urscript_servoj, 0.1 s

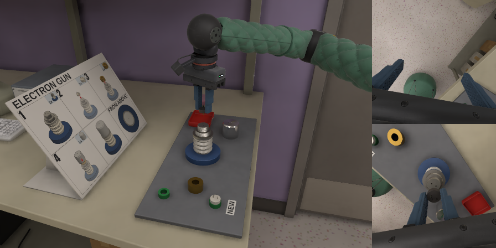R joints -22 86 36 125 95 -104 -9, 525 -551 180, 0 0 -100, 67 -74 0, 25. L joints 90 13 -62 70 80 -116 55, 903 -24 314, 0 0 -100, 0 -100 0, 110. Torso joints 499. Camera 647 201 557, -8 -87 -49, -99 10 -2
servoj([-0.3865, 1.5042, 0.6330, 2.1804, 1.6514, -1.8065, -0.1542]) # right
rq_move(197) # right
servoj([1.5733, 0.2238, -1.0887, 1.2267, 1.3931, -2.0190, 0.9623]) # left
rq_move(0) # left
set_torso([0.499])

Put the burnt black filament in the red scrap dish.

servoj([-0.3841, 1.5090, 0.6329, 2.1790, 1.6562, -1.8065, -0.1529]) # right
rq_move(206) # right
